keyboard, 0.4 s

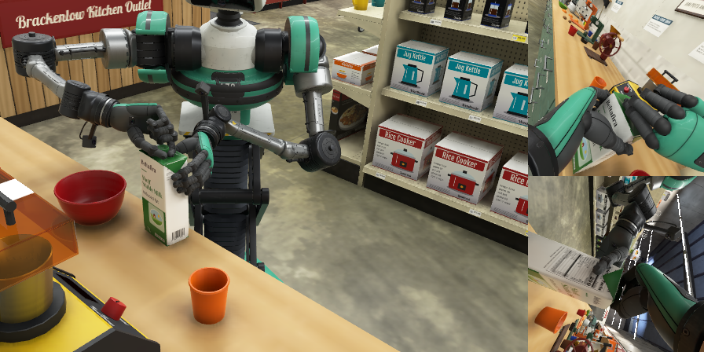R -171 471 946, 59 33 -74, 79 -3 62, 0, tips 14 38 122, 17 54 123, 7 44 72, -10 40 64, -21 40 58. L -174 514 958, -75 21 -62, -64 0 77, 84, tips 15 7 124, 22 -92 126, 5 -93 126, -12 -93 122, -28 -93 108. Camera 670, 2 48 88, 100 -5 0

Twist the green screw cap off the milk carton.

R> a1 thumb 0 2 0 index 1 -1 0 middle 0 0 -4 ring 0 0 -4 little 0 0 -3 L> x15
